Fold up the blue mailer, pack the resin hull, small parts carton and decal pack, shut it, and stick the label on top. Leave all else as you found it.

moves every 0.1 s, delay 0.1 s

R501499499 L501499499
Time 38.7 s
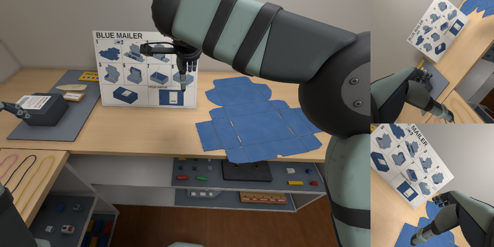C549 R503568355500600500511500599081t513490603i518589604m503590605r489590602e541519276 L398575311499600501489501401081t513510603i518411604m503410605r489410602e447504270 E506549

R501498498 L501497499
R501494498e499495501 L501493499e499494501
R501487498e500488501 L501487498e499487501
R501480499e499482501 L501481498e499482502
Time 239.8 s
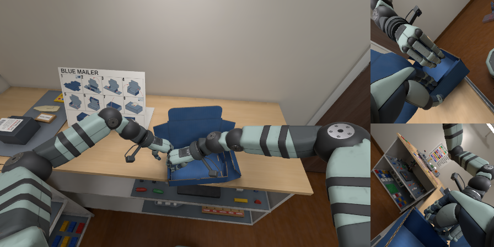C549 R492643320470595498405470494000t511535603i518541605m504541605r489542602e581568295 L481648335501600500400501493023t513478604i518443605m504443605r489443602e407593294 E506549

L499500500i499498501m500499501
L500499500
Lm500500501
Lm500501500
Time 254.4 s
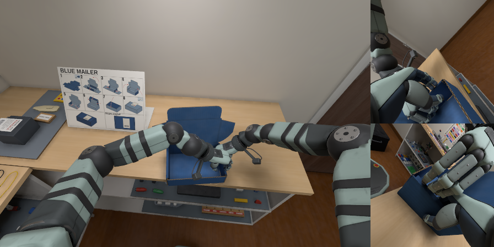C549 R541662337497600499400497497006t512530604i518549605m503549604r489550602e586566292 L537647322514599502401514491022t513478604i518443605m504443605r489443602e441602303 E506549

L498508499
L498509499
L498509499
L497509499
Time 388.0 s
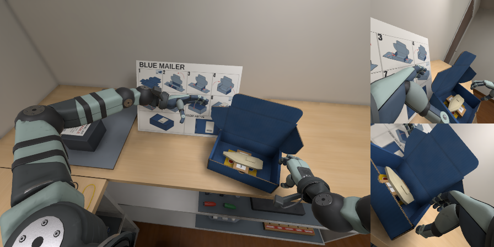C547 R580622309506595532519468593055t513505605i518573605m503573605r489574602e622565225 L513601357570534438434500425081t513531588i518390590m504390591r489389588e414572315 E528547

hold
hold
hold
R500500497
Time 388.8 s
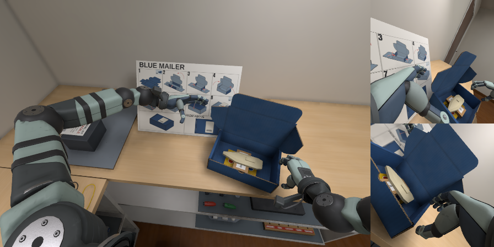C547 R580622308506595531518468593056t513505604i518574605m503574605r489574602e622565225 L513601358571534438434500425081t513531588i518390590m504390591r489389588e414572316 E528547

R500504503498501500500t500497500i500503500m500503500r500503500
R501508506497502501500r500504500
R501510505i500503500m500503500r500503500
R500510502499501500500
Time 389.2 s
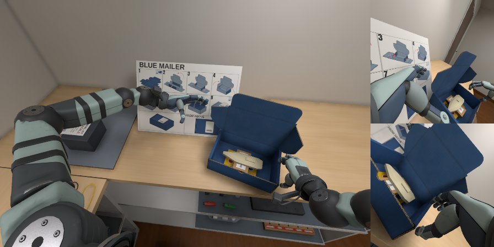C547 R580625310506596529520471593061t513503604i518576605m503576605r489577602e621565227 L513601358571534438434500425081t513531588i518390590m504390591r489389588e414572315 E528547

R500509500
R500509499
R500509498e501511498
R500511498
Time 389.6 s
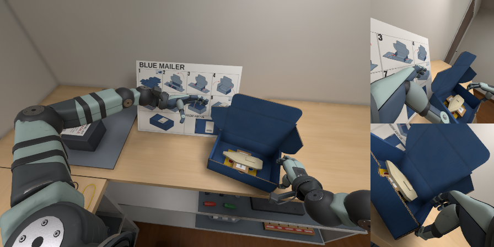C547 R581628311507595529521470593063t513502604i518577605m503578605r489577602e621567229 L513601358571534438434500425081t513531588i518390590m504390591r489389588e414572316 E528547

R501511499
hold
Rm500497502
hold
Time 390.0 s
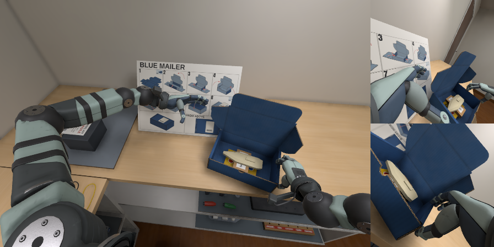C547 R581628312507595531521468593063t513502604i518577605m504579603r489577602e622570228 L514601358571534438434500425081t513531588i518390590m504390591r489389588e415572317 E528547

Rm500497503 L503500499
L511500493
L520500488
Rm500497503 L525499485500499500500
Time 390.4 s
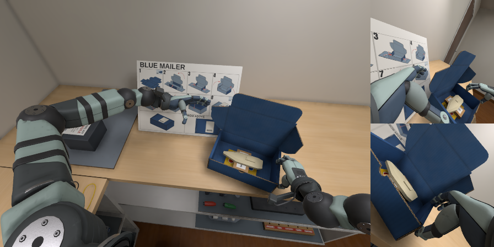C547 R581628312507595531521468592063t513502604i518577605m503578604r489577602e622570228 L517601356571534438434500425081t513531588i518390590m504390591r489389588e415572317 E528547

L524499485500498500500
Rm500497503 L514500485500496500500
L502501485500493500500
Rm499497503 L495502478500488500500
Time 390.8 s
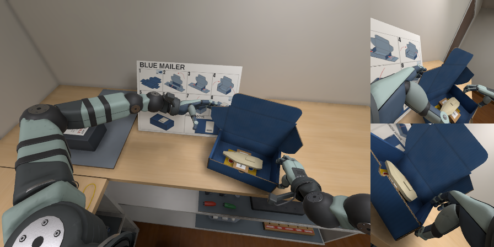C547 R581628312507595531521468592063t513502604i518577605m504578605r489577602e622570228 L524601350573534441438500422081t513531588i518390590m504390591r489389588e416572318 E528547

Rm499497503 L495503469500483500500
L501504465500481501500
L509503467500481500500
L517503470500482500500i500501501
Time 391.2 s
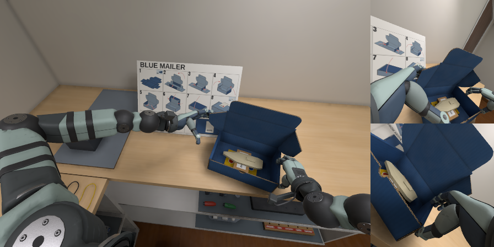C547 R581628312507595531521468592063t512502604i518577605m503579606r489577602e622570228 L523603339586534461459500409081t513531588i518389589m503389591r489388587e407573311 E528547

Rm500495502 L523503473500482500500
L529502478500482500500
L534501483499482501500i500502502
Rt502499501 L537501489499482501500i500504502m500503501
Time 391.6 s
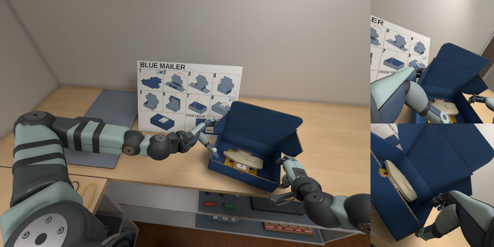C547 R581628312508595531521468592063t511502604i518577605m503579606r489577602e622570228 L532603330593534487486501401081t513531588i518387588m503388590r489389587e413575315 E528547

Rm501494501 L537501493500483500500i500505503e560514527
Rt503499501 L525501495500490500500i500505504e540513516
Rt502501500m500498500 L510501498500498500500i500505504e513504503
Rt501509500i500496500 L489499504500508500500i501505504m500499500
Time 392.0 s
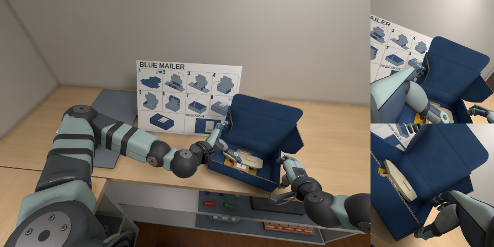C547 R581628312507595532521468592065t512500605i518577605m504578605r489577602e621570228 L543603327594534505506500400081t513531588i517389588m503390591r489389588e432579326 E528547

Rt501517500i500491500m500496500 L473499507500516500500
Rt501522499i500488500m500493501 L463499510500519500500
Rt501513499i500494500 L460498512500519500500
Rt502502500i499499500m500494501 L465497513503515502500
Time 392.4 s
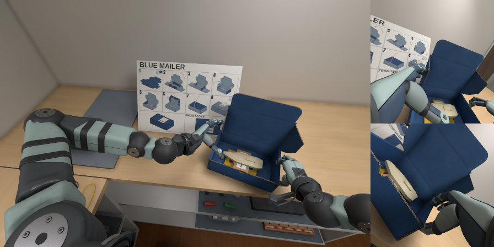C547 R581628312507595531521468593047t511515605i518570606m504579604r489577602e622570228 L531603330593534486484500401081t513531588i518393591m503389591r489389588e417575318 E528547

Rt502495500i499502500m500495501 L473495512506511504500i500498499
Rt502492500i499503500m500496501 L484493512511506507500i500497498
Rt502492500i499504500 L492492511515502509500
Rt502493501 L497492511517500511500
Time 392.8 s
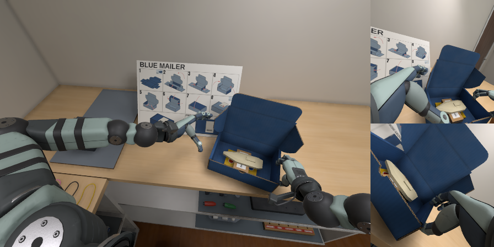C547 R581628312507595531521468593052t510512604i518572606m503580604r489577602e622570228 L521601335587544478471510405081t513531588i518391591m503389591r489389588e404573307 E528547

Rt502494501i500503500m500497502 L498492511517500511500
Rt502496500 L498492510517500511500
Rt502497500i500502500 L497492510517500510500
Rt501500500i500501500m500496502 L497492510517500510500
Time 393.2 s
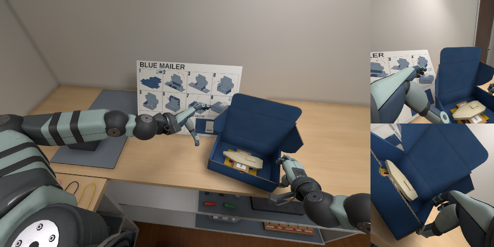C547 R581628312507595531521468593060t511505605i518575606m504580604r489577602e622570228 L519598340579560492468529410081t513531588i518390590m503389591r489389588e404570307 E528547

Rt501500500 L497492511516500510500
L498493510516500510500
Rt501501500i500499500 L497493510517500511500
L497493510517500511500
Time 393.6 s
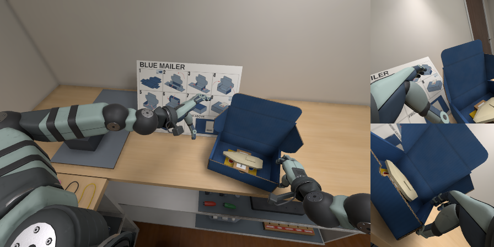C547 R581628312507595531521468593060t512505605i518576606m504580604r489577602e622570228 L517595345570571508463545419081t513531588i518390590m503389591r489389588e404569308 E528547

L497493510517500510500
Rt501499500 L498493510517500510500
Ri500501500 L498493510517500510500
Rt501498500 L497493510517499510500
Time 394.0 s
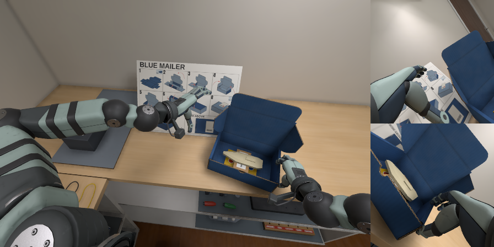C547 R581628312507595531521468593060t512505605i518575606m504580604r489577602e622570228 L516592350558577527455558432081t513531588i518390590m503389591r489389588e405567309 E528547

L497494510516499510500
Rt501499500 L497494510517500510500
Rt501503500i500498500 L497494510517500510500
Rt501505500i500497500m500495501 L497494510516500510500
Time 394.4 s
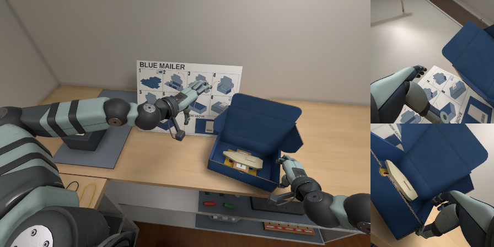C547 R581628312507595531521468593062t512504605i518576606m504581604r489577602e622570228 L514590355547575547446566447081t513531588i518390590m503389591r489389588e406567309 E528547

L498494510516500511500e502505503
Rt501502500i500499500 L502493510516500510500e505505506
Rt501499500 L507493508514500508500e509501509
Rt501498500i500501500m500495502 L520489505511500506500e518493514
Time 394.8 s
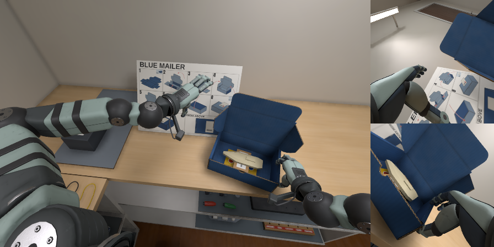C547 R581628312507595531521468593058t512507605i518574606m504581603r489577602e622570228 L513587360536568564437568463081t513531588i518390590m503389591r489389588e407568310 E528547

Rt501498500m500496502 L532486501507500504500
Rt501498500 L544483498
Rt501497500i500501500 L547483497
L532489497
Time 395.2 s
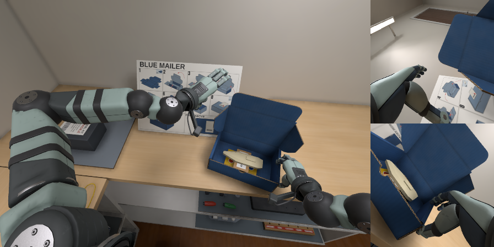C547 R581628312507595531521468593060t512505605i518575606m504581603r489577602e622569228 L528580361533564569433568469081t513531588i518390590m503389591r489389588e419563319 E528547

hold
hold
Rt501502500i499499500m499495502 L498499500
Rt501504500i499498500m499493501
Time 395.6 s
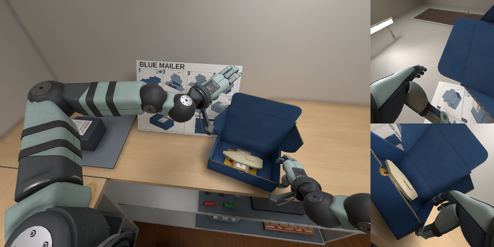C547 R581628312507595531521468593063t512503605i518576606m504582604r489577602e622569228 L533578360533564569434568469081t513531588i518390590m503389591r489389588e427559322 E528547

Rt501505500i500497500
R500509498t501503500i500498500 L504501498
R499510498501499499500t501501500i500499500m500494502 L519503493500499500500e522498509
R499512498504499498500t501499500i500501500 L536505487e541498515
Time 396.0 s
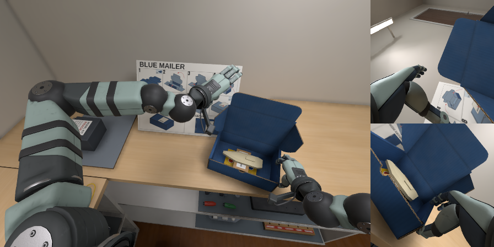C547 R581628312507595531520468592060t511506605i518574606m503582604r489577602e622570228 L534579360533564569434568469081t513531588i518390590m503389591r489389588e427559322 E528547

R500512499506499498500 L547506482500499501500
R500513499506500497500t501498500 L546507482
R499513499506499497500i500501500 L542508482e551503508
R501512499505500497500t501498500 L534509484500499500500
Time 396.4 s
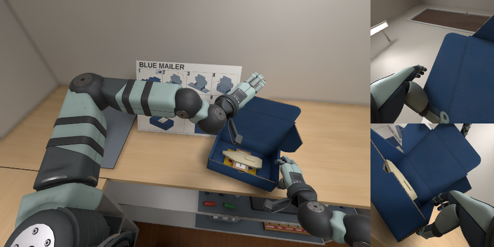C547 R580630312512590543518456588062t511505605i518575606m503582604r489577602e622576224 L552582353532564570434567468081t513531588i518390590m503389591r489389588e446557328 E528547

R502511499i500501500 L519513486
R501510499500501499500m500494501 L504515487
R500509499498500500500 L493512483
Rt501508500i499491500m500487501r500487500 L490506478e503524503
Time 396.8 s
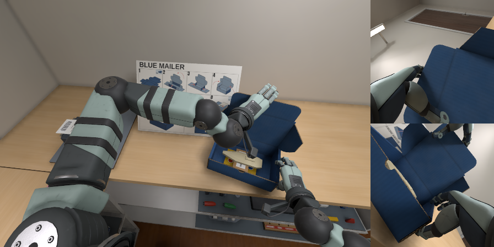C547 R581631312515587548517450585064t512503605i518576606m503583604r489577602e622580222 L558587346531564570434567467081t513531588i518390590m503389591r489389588e459560329 E528547

Rt501510500 L490503475e508540503
Rt501508500r500489500 L491503475e515561499
L491505477501500500500e517576491
Rt502502500 L489509478e512577483
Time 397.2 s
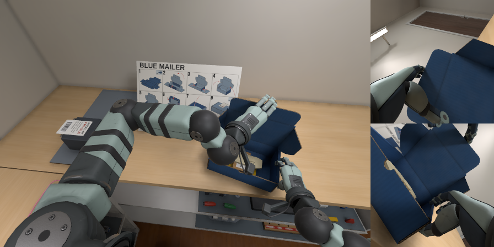C547 R581631312514587548517450585054t511510604i518572606m503581604r489565602e623580222 L555589336532564569434568467081t513531588i518390590m503389591r489389588e462577329 E528547

Rt502501500 L489512478e506562481
Ri500496500 L489512478i500501501e499541484
L490515479499500502500i500503502e495528488
L492518481498500502500i500504503e496521489
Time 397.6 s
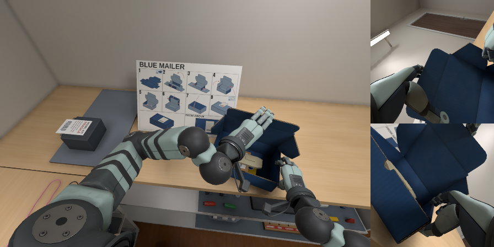C547 R581630312514587548517450585054t511510604i518572606m503581604r489564602e623580222 L550593327532564570435568467081t513531588i517387587m503389591r489389588e465603322 E528547

L494520483494500504500i501506504e496527484
Rt501500500 L495522484490501506500i501508506e495538475
L496522488486501508500i502510508e498546464
L498521494484500509500i503511509e507547455
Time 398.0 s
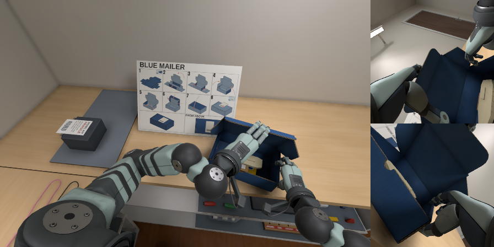C547 R581631313514587548517450585054t511510604i519571606m503581605r489564602e623580222 L547600320529572563432561461081t513531588i516385584m503389591r489389588e463616315 E528547

L501521502483500509500i502510508e515542451
Rt502500500 L503520506483500509500i502510508e521532454
L503515506488500507500i502509507e517517470
L502509503m501503502e508505489
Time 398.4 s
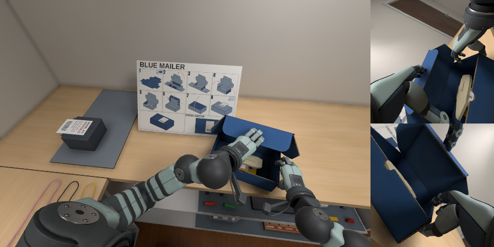C547 R581631313514587548517450585054t511510604i519571606m503581604r489564602e623580222 L546607320521588544426543449081t513531588i518393592m502386588r489389588e468633296 E528547

Li500502502m502506504e502501498
Li499498499m502507505
Li499497498
Li499496497m501506505
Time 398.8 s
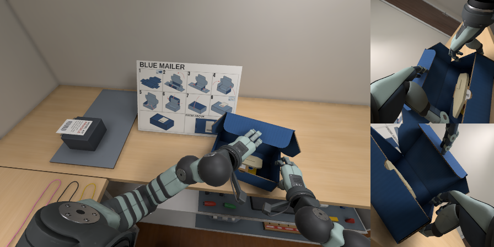C547 R581631313514587548517450585054t511509604i519571606m503581604r489564602e623580222 L546609320520588542425542448081t513531588i519395594m503387589r489389587e469634293 E528547

L502501500i499496497m501507505
L502495500504499499500e492489519
L502489500509499497500i500498498m501507504e482475540
L502483504511499496500e481465547
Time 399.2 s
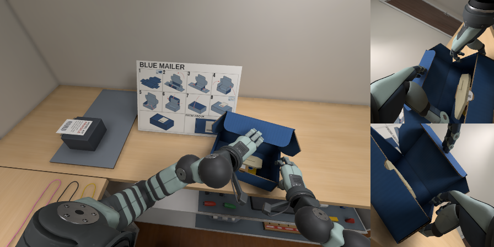C547 R581631313514587548517450585054t511509604i519571606m504581604r489564602e623580222 L546607320521586547427545449081t513531588i518391591m504390592r489389588e468633297 E528547

L503479506512499495500e486460543
L504475509512500495500e491461535
L504475511511500495500m499501500e494465526
L503483508507500497500m499498498e497478515
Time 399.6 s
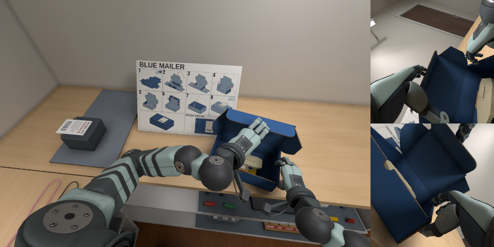C547 R581630312514587548517450585054t511509604i519571606m503581604r489564602e623580222 L548597323526575561431559458081t513531588i518390589m504394594r489389588e461616315 E528547

Lm499496497
hold
hold
hold
Lm500499500
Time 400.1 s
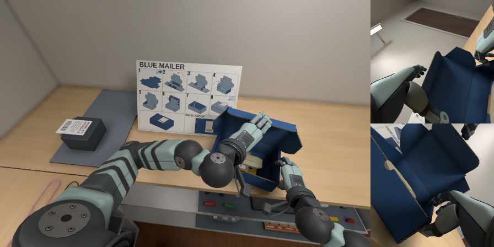C547 R581630312514587548517450585054t511509604i519571606m503581604r489564602e623580222 L549594325527571564432562460081t513531588i518390589m503390591r489389588e461610319 E528547

L500499500e495490506
Le491479512
Le490474514
L500500500500500499500e491473513
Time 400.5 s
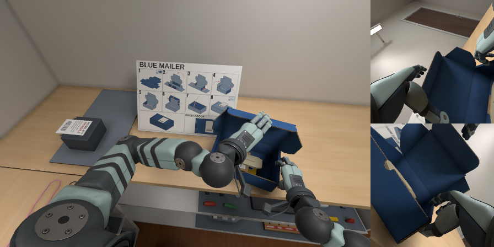C547 R581630312514587548517450585054t511509604i519571606m503581604r489564602e623580222 L549594324527571564432562460081t513531588i518390589m503389591r489389588e459606321 E528547

Le493474511
Le496474510
Le498473509
Le500473508
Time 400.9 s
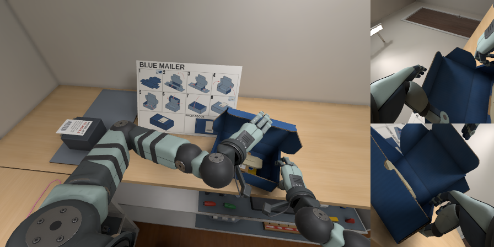C547 R581630312514587548517450585054t511509604i519571606m503581604r489564602e623580222 L549594324528571565432562461081t513531588i518390589m503389591r489389588e457595326 E528547

Le502473506
L499500500e504473505
Le506472504
Le508473503
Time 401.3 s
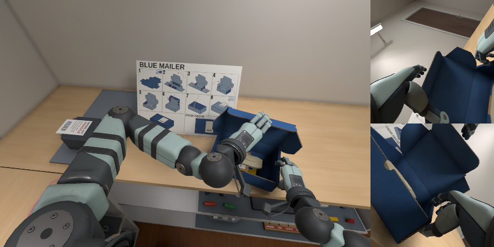C547 R581630312514587548517450585054t511509604i519571606m503581604r489564602e623580222 L549594324528571565432562461081t513531588i518390589m503389591r489389588e457583329 E528547

Le506483501
L500500500
hold
hold
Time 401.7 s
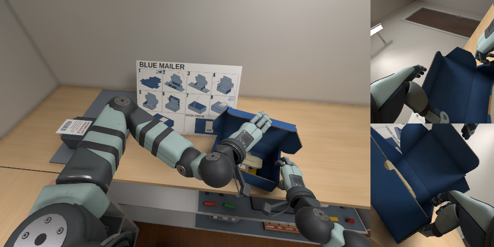C547 R581630312514587548517450585054t511509604i519571606m503581604r489564602e623580222 L549594324528571565432562461081t513531588i518390589m503389591r489389588e459575330 E528547

R499504496497499500500i499498500m500489501 L496490507504503497500t500498503i500502502m500503502r500502502
R499498494t501498500i499501500m500492501r500505500 L492481514509506494500t500495506i500506505m500506505r500506505
R498492493498498500500t501493501i499505500m500495501r500511500 L490477516511507492500t500491508i500509507m500509507r500509507
R498485492498497500500t501492500i499507500m500499500r500514500 L487476517511509493500t500490508i500511508m500511508r500511508e465445491
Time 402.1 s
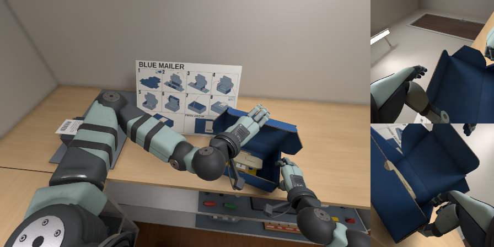C547 R580629311514587547516452586053t512508604i518571606m503577605r489566602e622579220 L547589328535564568434568470081t513528592i518393593m503393594r489393591e453571329 E528547

R500479491497495500500 L484475519511512495500i500511508m500511508r500511508e458459487
R506477491492492500500 L482479521509514497500t500495503i500511507m500511507r500511507e451481484
R514479490485489499500e500460489 L482485522505514500500t500496502i500511506m500511505r500511505e450491482
R522481488479487498500t500499500 L484492521501513504500t500495502i500511504m500512502r500511503
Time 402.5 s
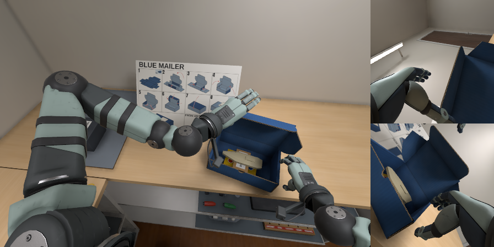C547 R581621308509591541507458590064t513501604i518578606m503578605r489578602e624570216 L541579337551551569435575492081t513519599i518407602m503406603r489406600e436554324 E528547

R525481486477486498500 L485496521497513507500t500494503i500512502m500512501r500511501
R526480483478486499500 L487500519493511509500t500493504i500509501m500506501r500506500
R527479481478486499500 L487503519489509510500t500492503i500506500m500506500r500505500
R525478480479485499500 L486506518485507511500t500490502m500504500r500504500
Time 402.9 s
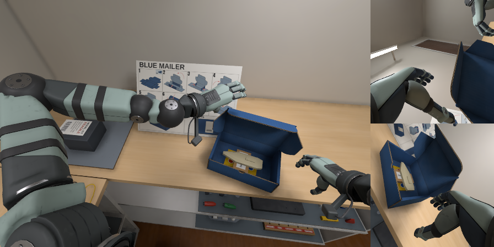C547 R592613301506599513487488598065t513500604i517578606m503578605r489579602e623557210 L536578346555561557426568499080t513512603i518420605m503418605r489418602e421551317 E528547

R523477482481485499500 L484507516481504512500t500491501m500503500
R518476489488487500500 L482505512477502511500t500496500
R511475499496490502500 L480503507474500511500t500497500
R503475512506492504500 L484502502479499508500t500497500i500502500m500501500
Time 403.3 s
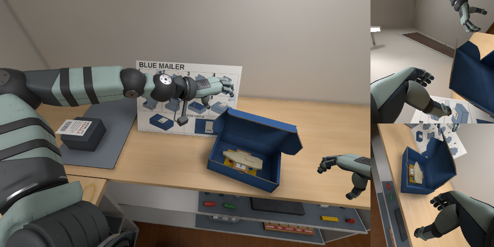C547 R601604294505600492468509594065t513500604i517578606m503578605r489579602e621549210 L528582352546582533416553485068t513503604i518422605m503422605r489421602e418546313 E528547

R496474525516494505500 L492500500490499504500t500492501i500504501m500502500
R491475533522495506500 Lt500499500i500500501m500501500
R489474536524496507500e504515501 Lt499500500i500498500m500499500
R489475537525496507500 L500500499500500500500m500499500
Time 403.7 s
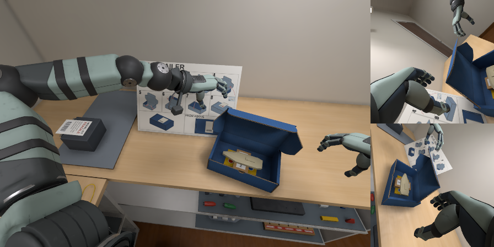C547 R599593306498599516459485590065t513500604i517578606m503578605r489579602e621550210 L525582352541589521414545477062t513498605i518423606m503423605r489421602e418544312 E528547

R489475537525496508500 Lt500501500
R492481527519498506500
R496491512510499503500
R498497502
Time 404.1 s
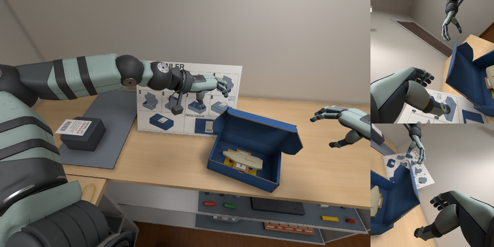C547 R596583321488589543459456580065t513500604i517578606m503578605r489579602e622555212 L525582352541589521414545477065t513500605i518422605m503422605r489421602e418544312 E528547

hold
hold
hold
R494513511498502499500 L511514504500499502500
R488526522496503498500 L520527509499498504500
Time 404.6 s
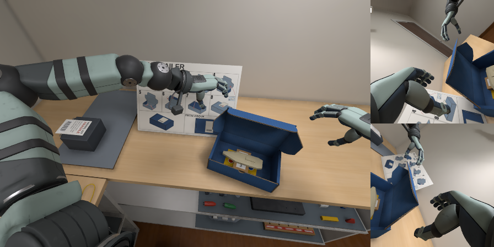C547 R595583321488589545458454579065t513500604i517578606m503578605r489579602e623556212 L525582352541589521414545477065t513500605i518422605m503422605r489421602e418544312 E528547

R487531523 L521531510
R489527518498502499500 L517527507499499502500
R488519510 L513519499
R487513505 L512512493e513506508
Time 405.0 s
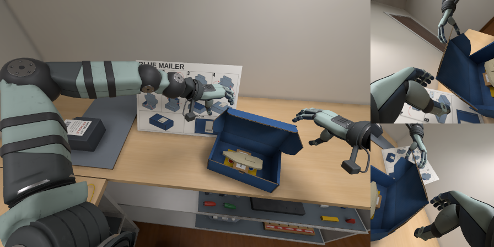C547 R591595329491591541460459582065t513500604i517578606m503578605r489579602e621557221 L533594355536591520412541475065t513500605i518422605m503422605r489421602e428543317 E528547

R485507502 L512506489
R483502502 L513502488
R481500502 L514500488
R481501500501499501500 L513501487501501499500
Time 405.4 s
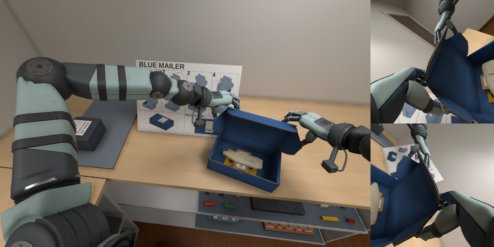C547 R585599332491591541461459582065t512500604i517578606m503578605r489579602e620558226 L539597353536591520412541475066t512500605i518422605m503422605r489421602e433544320 E528547

R484503494504496502500 L506503485502503495500
R486507487508493504500e507519488 L499507481502506491500t501498500
R489511481511490506500t502502501e509525480 L492511479503510488500t501497500
R491513478512488507500t502503501e508527478 L489513479503513487500
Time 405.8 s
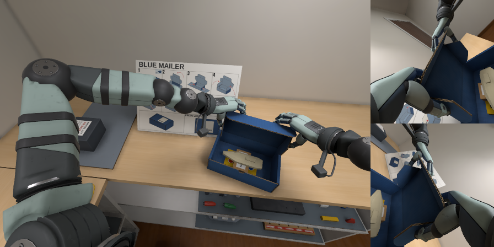C547 R578600330487588545458454578066t511499604i517578606m503578605r489579602e621561224 L542599346543588520414547480067t512501604i518422605m503422605r489421602e432547320 E528547

R492515479511486506500t503503501 L489515481503514487500t502497500
R493517481510484506500i500501500r500499500 L490517483502515489500
R495520483508483505500t501506500i500497500m500498500r500495500 L491518485501517491500t502498500
R496519486506483505500t501511501i500494501m500497500 L493518488501517493500i500501500
